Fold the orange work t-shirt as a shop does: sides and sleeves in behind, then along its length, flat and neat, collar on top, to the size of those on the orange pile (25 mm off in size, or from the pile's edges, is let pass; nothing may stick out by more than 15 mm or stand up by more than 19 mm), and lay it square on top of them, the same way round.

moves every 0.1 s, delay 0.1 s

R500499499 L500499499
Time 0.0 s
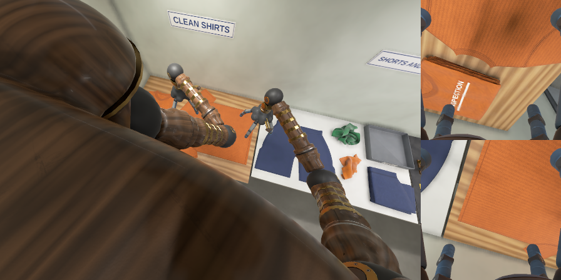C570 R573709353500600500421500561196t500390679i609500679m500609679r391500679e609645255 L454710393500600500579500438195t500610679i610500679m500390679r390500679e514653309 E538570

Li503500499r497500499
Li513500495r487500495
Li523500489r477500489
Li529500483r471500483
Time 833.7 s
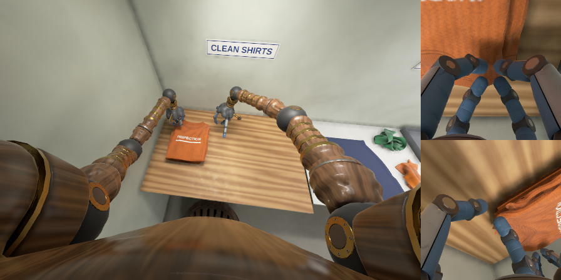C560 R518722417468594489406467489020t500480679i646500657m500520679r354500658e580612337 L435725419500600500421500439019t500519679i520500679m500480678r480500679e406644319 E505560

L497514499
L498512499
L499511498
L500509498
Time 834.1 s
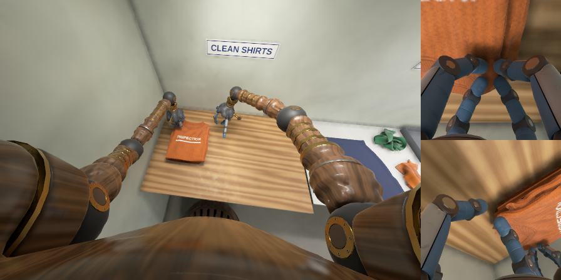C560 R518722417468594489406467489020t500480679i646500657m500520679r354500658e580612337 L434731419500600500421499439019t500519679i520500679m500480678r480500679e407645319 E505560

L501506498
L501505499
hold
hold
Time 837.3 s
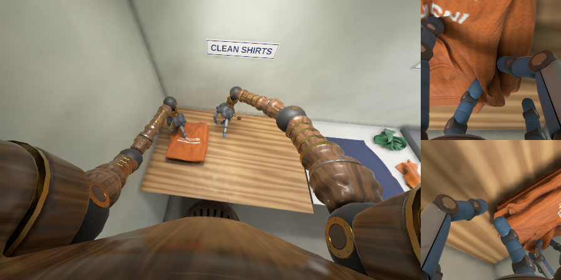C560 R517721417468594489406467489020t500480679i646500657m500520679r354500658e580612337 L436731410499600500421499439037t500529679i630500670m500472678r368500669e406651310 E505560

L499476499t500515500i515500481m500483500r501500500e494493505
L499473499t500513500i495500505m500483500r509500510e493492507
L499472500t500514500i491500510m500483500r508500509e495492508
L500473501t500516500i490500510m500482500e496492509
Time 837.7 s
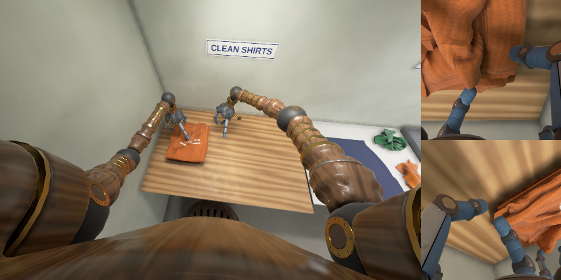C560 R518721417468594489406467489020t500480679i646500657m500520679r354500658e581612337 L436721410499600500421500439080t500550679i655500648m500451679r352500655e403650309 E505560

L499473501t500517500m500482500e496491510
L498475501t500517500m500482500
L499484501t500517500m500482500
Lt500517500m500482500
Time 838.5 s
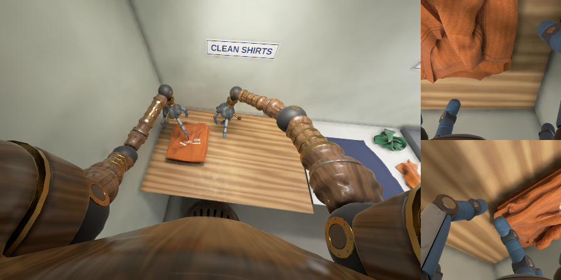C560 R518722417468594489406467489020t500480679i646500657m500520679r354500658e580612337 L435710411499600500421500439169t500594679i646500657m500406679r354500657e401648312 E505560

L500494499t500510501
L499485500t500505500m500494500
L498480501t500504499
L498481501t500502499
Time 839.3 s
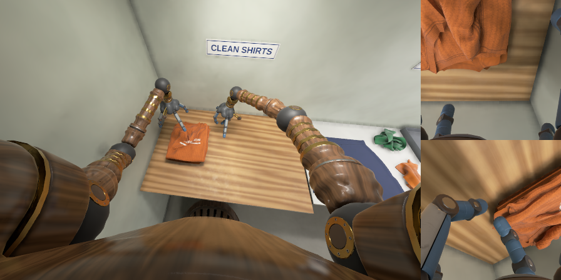C560 R518722417468594489406467489020t500480679i646500657m500520679r354500658e580612337 L433700412499600500421500439195t500610679i646500657m500390679r354500657e399645314 E505560

L501499498
hold
Li502500498
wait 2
L501498496498500500500
L502497492497500500500
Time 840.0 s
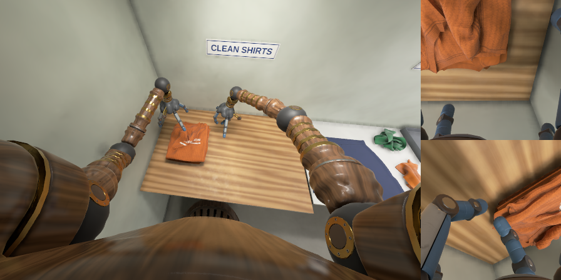C560 R518722417468594489406467489020t500480679i646500657m500520679r354500658e580612337 L433700412499600500421500439195t500610679i644500660m500390679r354500657e399645314 E505560

L502497489496500501500
L502497487494500501500
L502497485493500501500
L502497484492500501500
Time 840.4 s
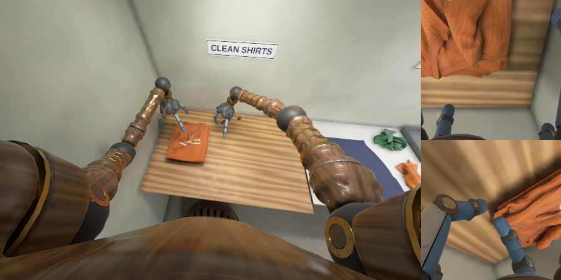C560 R518722417468594489406467489020t500480679i646500657m500520679r354500658e580612337 L434699408499600493421495439195t500610679i644500660m500390679r354500657e399644315 E505560

L502497482491500501500e500493509
L502496483491500501500e497490510
L501497489e498492508
Le500495506
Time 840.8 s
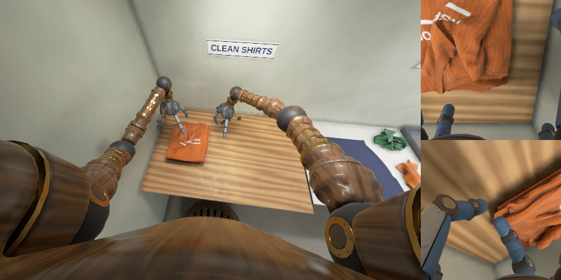C560 R518722417468594489406467489020t500480679i646500657m500520679r354500658e580612337 L434698400497598481421486440195t500610679i644500660m500390679r354500657e398643316 E505560

hold
hold
L502498491496500501500e498493508
L502497483492500501500e495489510
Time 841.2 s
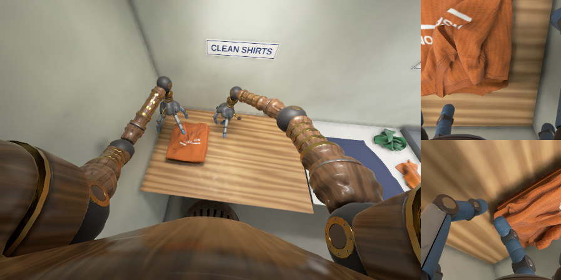C560 R518722417468594489406467489020t500480679i646500657m500520679r354500658e581612337 L434698400497598480421485440195t500610679i644500660m500390679r354500657e398642317 E505560

L502496482491500501500e491485511
L502496483492500501500e488481513
L500499499500500500500
hold
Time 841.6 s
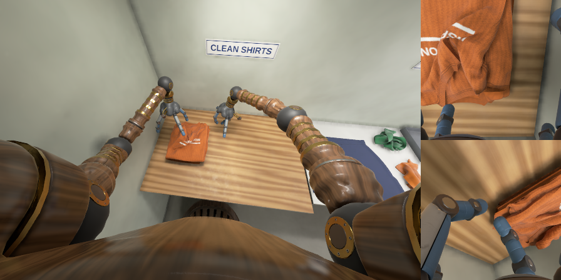C560 R517721417468594489406467489020t500480679i646500657m500520679r354500658e580612337 L434697395496596473421480442195t500610679i644500660m500390679r353500657e395640318 E505560

L501500498
hold
hold
B499499500
B495492500
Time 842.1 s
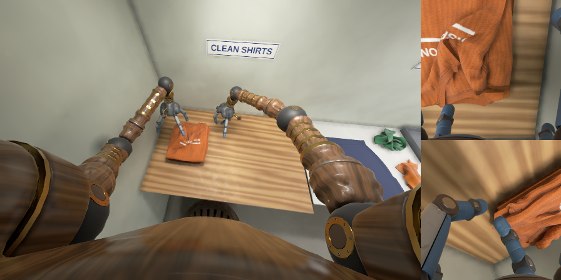C560 R517721417468594489406467489020t500480679i646500657m500520679r354500658e580612337 L435698395496596472421480442195t500610679i644500660m500390679r353500657e396640318 E505560

B487479500
B480468500
B478466500
B482473500
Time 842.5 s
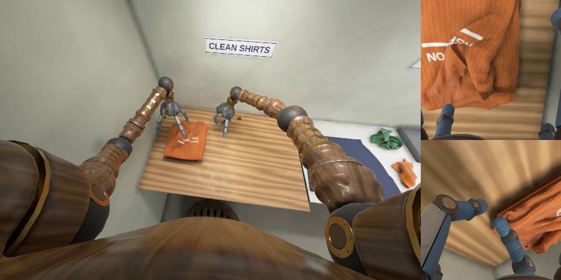C560 R519722415469594489406468489020t500480679i646500657m500520679r354500658e584612335 L437698393496596472421480442195t500610679i644500660m500390679r353500657e399640316 E505560

B491486500
hold
hold
hold
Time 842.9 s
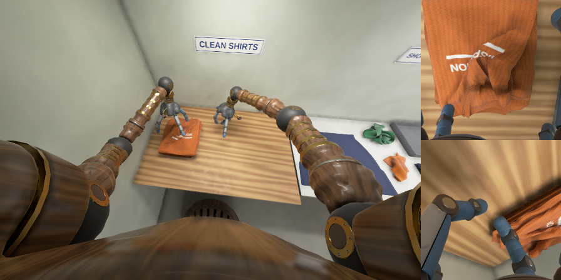C560 R516721419467594490406466489020t500480679i646500657m500520679r354500658e576612340 L433697396495596473421479442195t500610679i644500660m500390679r353500657e393640321 E505560

hold
hold
hold
L503498497500500500500
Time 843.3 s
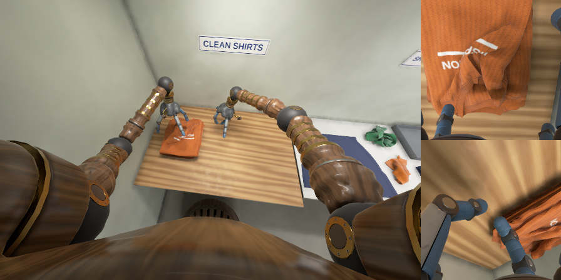C560 R519722416469594489406468489020t500480679i646500657m500520679r354500658e582612336 L436698394496596472421480442195t500610679i644500660m500390679r353500657e397640317 E505560

hold
hold
R499499499
hold
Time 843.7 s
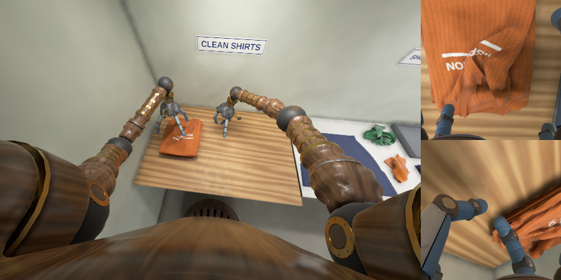C560 R517721417468594489406467489020t500480679i646500657m500520679r354500658e580612337 L435698395496596472421480442195t500610679i644500660m500390679r353500657e396640318 E505560

hold
hold
hold
hold
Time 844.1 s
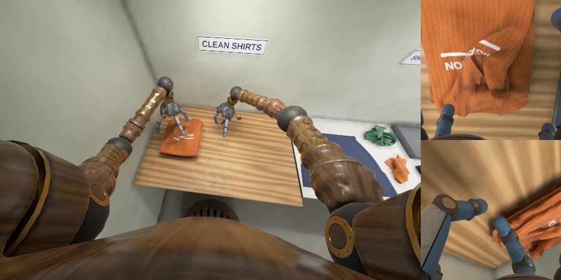C560 R518721417468594489406467489020t500480679i646500657m500520679r354500658e581612337 L435698395496596472421480442195t500610679i644500660m500390679r353500657e396640318 E505560

L500499501500502500500t500497500m500502500
L500499503501504499500t500492500m500507500e497491508
L501500504501505499500t500487500m500511500e494488510
R501499498 L500499505501505499500t500489500m500511499e495487510
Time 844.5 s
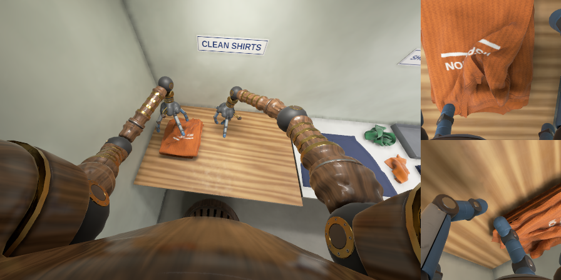C560 R518721417468594489406467489020t500480679i646500657m500520679r354500658e581612337 L435698395496596473419481444193t500606679i644500660m500394679r353500657e395639319 E505560

L501499505501506499500t500492500m500511499e496488510
L500500506502507499500t500495500m500511500e496487511
L500501507502508499500t500495500m500512500e497487510
L500500508502508499500t500494500m500513500e498487511
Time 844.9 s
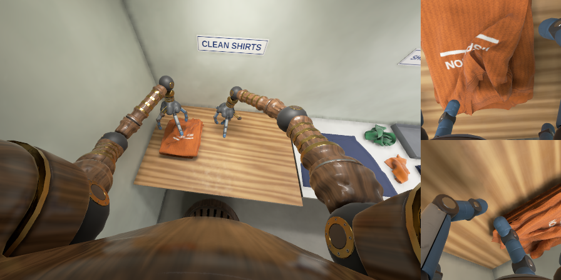C560 R518721417468594489406467489020t500480679i646500657m500520679r354500658e581612337 L435699398495597475414483452165t500593679i644500660m500409679r353500657e392634322 E505560

L501501508502509498500t500493500m500512500e500490510
L500501509502510498500t500492500m500512500
L500502508502510498500t500492500m500512500
L500502508502510498500t500492500m500512500
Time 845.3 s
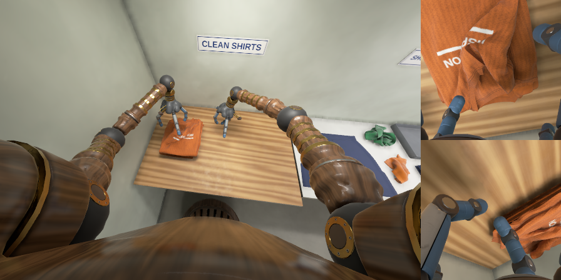C560 R518721417468594489406467489020t500480679i646500657m500520679r354500658e581612337 L434700403494597478408486464141t500584679i644500660m500424679r353500657e391630325 E505560

L500502509502511498500t500492500m500512500
L500502510503512498500t500492500m500512500
L500503509503512498500t500492500m500512500
L500504508502512498500t500489500m500512500
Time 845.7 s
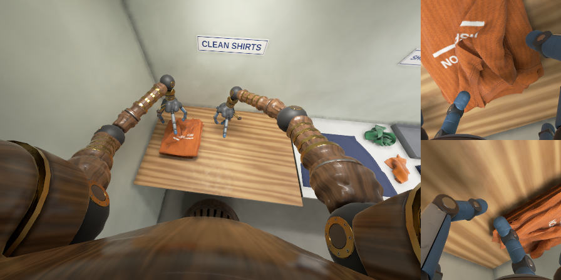C560 R518721417468594489406467489020t500480679i646500657m500520679r354500658e581612337 L434701408493598482402490481115t500574679i644500660m500439679r353500657e391628327 E505560

L500504509502512498500t500488500m500512500
L500504509503513498500t500488500m500505500
L499505508503513498500t500488500m500505500
L499505508503512498500t500488500
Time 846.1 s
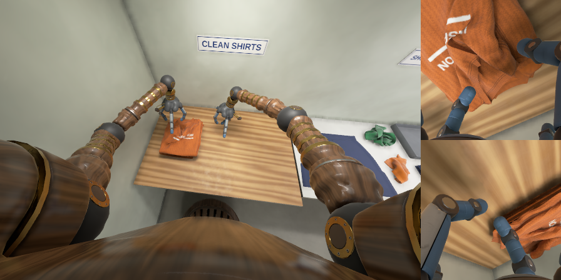C560 R518721417468594489406467489020t500480679i646500657m500520679r354500658e581612337 L434704412493599486400493500088t500559679i644500660m500452679r353500657e392627328 E505560

L500505507503512498500t500496500m500501500r501500500
L500506507503512498500t500495498i501500499m500511497r503500503
L500507506503512498500t500498500i502500498m500501500r499500500
L500506506502512498500t500496501
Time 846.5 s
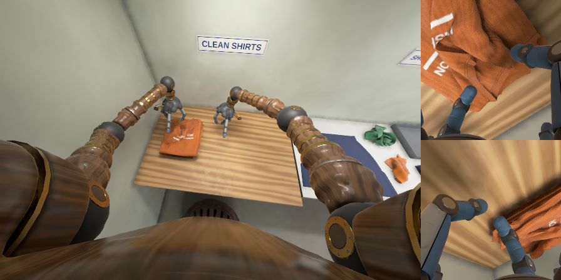C560 R518721417468594489406467489020t500480679i646500657m500520679r354500658e581612337 L433707417494599490402496519074t500549678i644500660m500456678r355500658e392626329 E505560

L499506505502511498500t500497501
L499506505503511499500t500494498i502500498m500509497r502500501
L500506504503510499500t500499500i504500496m500499500r500500499
L500506504502510498500r498500498
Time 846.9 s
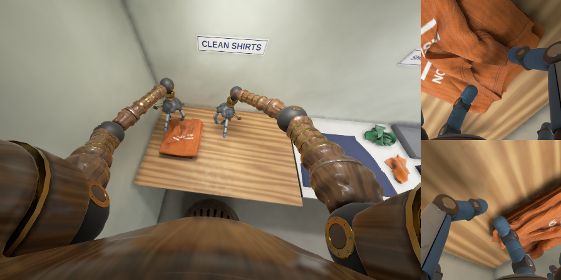C560 R518721417468594489406467489020t500480679i646500657m500520679r354500658e581612337 L432710420496600494407498536067t500544678i643500661m500458678r355500659e392626329 E505560

L500506503502509498500r497500497
L500506503502508499500i503500497r497500497
L499505502502508499500r497500497
L500504502502507499500r497500497
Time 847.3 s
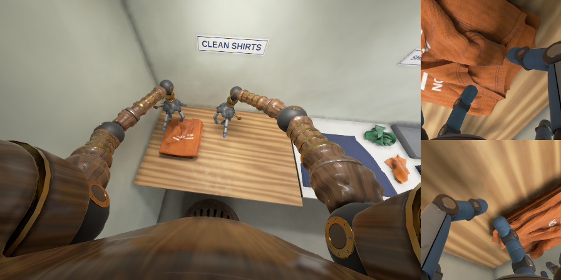C560 R518721417468594489406467489020t500480679i646500657m500520679r354500658e581612337 L432713422498600497413499549070t500545679i642500661m500455678r359500662e392626329 E505560

L500504501501506499500i503500497r497500497
L501504501501506499500r497500497
L501503501501505499500r497500497
L500502500501504499500i503500497r496500497
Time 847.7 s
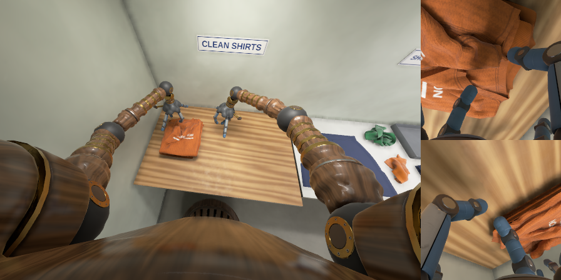C560 R518721417468594489406467489020t500480679i646500657m500520679r354500658e581612337 L432716423499600499418500558070t500545679i641500662m500455678r362500664e392626329 E505560

L500501499
Li503500497r494500495
Li503500497r495500496
Lr495500496
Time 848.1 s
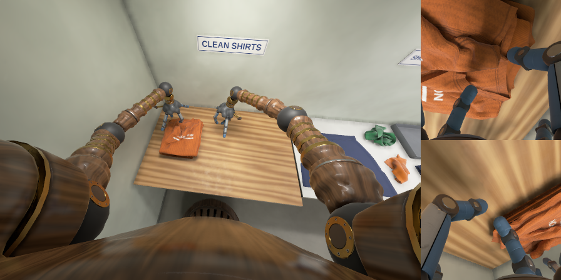C560 R518721417468594489406467489020t500480679i646500657m500520679r354500658e581612337 L432717424500600500421500561070t500545679i639500664m500455678r359500662e392626328 E505560

hold
hold
Lr498500498
L502498498
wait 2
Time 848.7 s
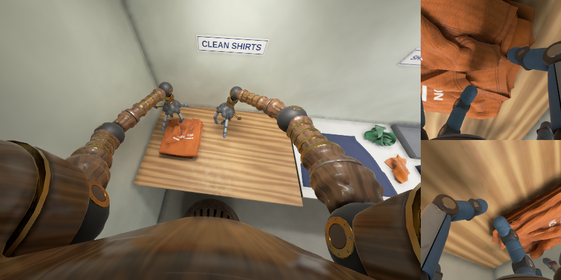C560 R518721417468594489406467489020t500480679i646500657m500520679r354500658e581612337 L432717424500600500420500561070t500545679i637500665m500455678r356500659e392627328 E505560

hold
L500502499
L500506499
L501509499
L501511499
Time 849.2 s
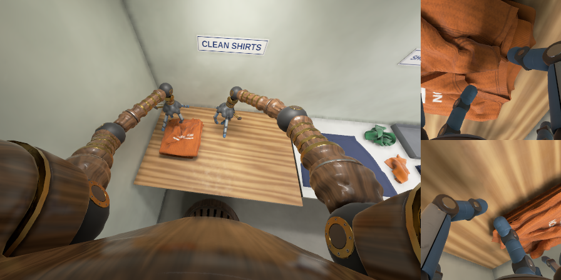C560 R518721417468594489406467489020t500480679i646500657m500520679r354500658e581612337 L432719424500600500420500560070t500545679i637500665m500455678r356500659e392627328 E505560

L501512498
L501513499
L501513499
L501512498
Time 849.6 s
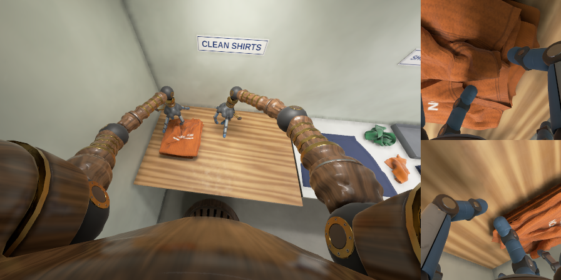C560 R518721417468594489406467489020t500480679i646500657m500520679r354500658e581612337 L432725424500600500420501561070t500545679i637500665m500455678r356500659e395629329 E505560

L501509498
L501506499
L501503499
hold
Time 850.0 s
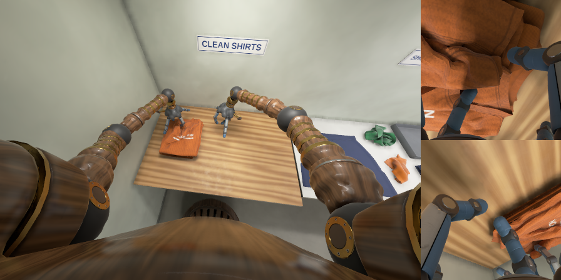C560 R518721417468594489406467489020t500480679i646500657m500520679r354500658e581612337 L432729424500600500420500561070t500545679i637500665m500455678r356500659e397630329 E505560

hold
hold
Lt500494500i509500492m500504501r498500498
hold
Lt500494500m500505500
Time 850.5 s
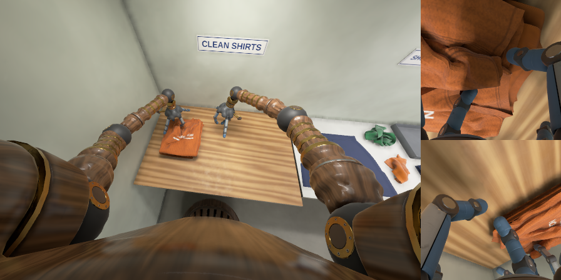C560 R518721417468594489406467489020t500480679i646500657m500520679r354500658e581612337 L432730424500600500420500561065t500542679i639500664m500457679r356500660e397630329 E505560

Lt500494500m500506500
Lt500495500m500506500
Lt500494500m500506500
Lt500494500m500506500
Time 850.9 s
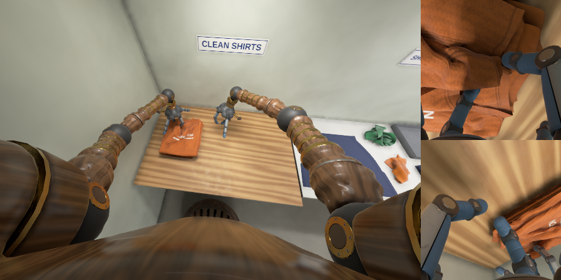C560 R518721417468594489406467489020t500480679i646500657m500520679r354500658e581612337 L432730424500600500420500561051t500534679i641500662m500463679r357500660e397630329 E505560

Lt500494500m500506500
Lt500494500m500506500
Lt500494500m500506500
Lt500494500m500506500
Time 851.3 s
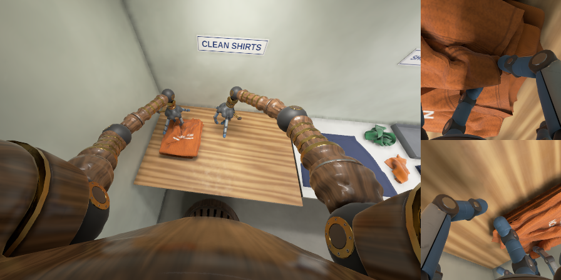C560 R518721417468594489406467489020t500480679i646500657m500520679r354500658e581612337 L432730424500600500420500561036t500527679i641500662m500470679r357500660e397630329 E505560

Lt500494499m500506499
Lt500494499m500507499
Lt500495500m500506500
Lt500496500m500505500
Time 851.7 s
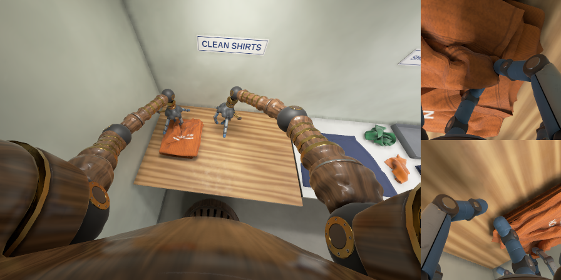C560 R518721417468594489406467489020t500480679i646500657m500520679r354500658e581612337 L432730424500600500420500561021t500519679i641500662m500478679r357500660e397630329 E505560

Lt500495500m500505500
Lt500495500m500506500
Lt500495500m500506500
Lt500495500m500506499
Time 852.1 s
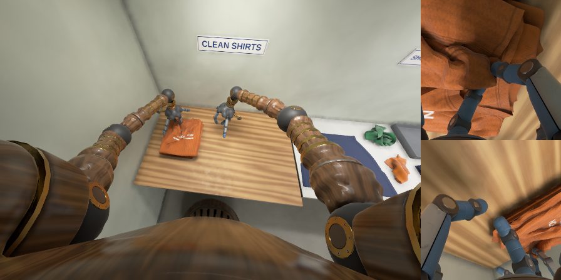C560 R518721417468594489406467489020t500480679i646500657m500520679r354500658e581612337 L432730424500600500420500561010t500513679i641500662m500484680r357500660e397630329 E505560

Lt500495500m500507499
Lt500495500m500506500
Lt500494500m500506500
Lt500492500m500509501
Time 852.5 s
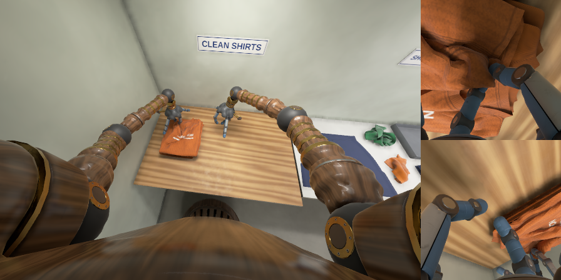C560 R518721417468594489406467489020t500480679i646500657m500520679r354500658e581612337 L432730424500600500420500561001t500509680i641500662m500488681r357500660e397630329 E505560

hold
Lt500484491i503500497m499522489r499500499
Lt500473484i499500500m500537477r503500502
Lt500466478i496500503m500546468r507500505
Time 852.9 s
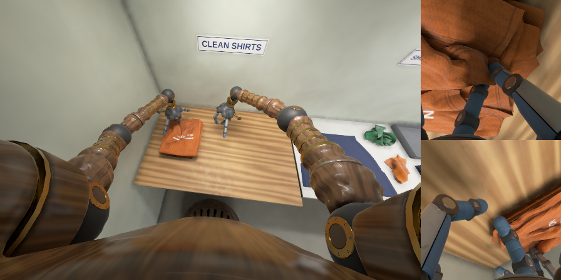C560 R518721417468594489406467489020t500480679i646500657m500520679r354500658e581612337 L432730424500600500420500561000t500509683i640500663m500489683r358500661e397630329 E505560

Li495500504r507500506
Li496500503r505500503
Lt500466479i497500502r502500502
Lr504500502
